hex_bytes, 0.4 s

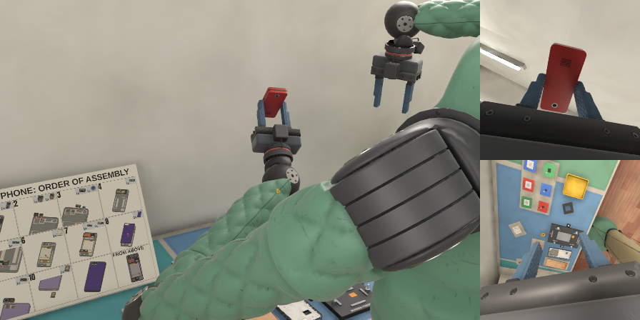R 393 499 1465, 0 100 0, 84 0 -54, 62. L 98 510 1452, -10 -61 79, -97 -11 -21, 48. Base. Camera 942, 2 41 91, 100 -4 0

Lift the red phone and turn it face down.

65478D7FF7EF8136AE70066D71F5DB77046683DA8A800800800
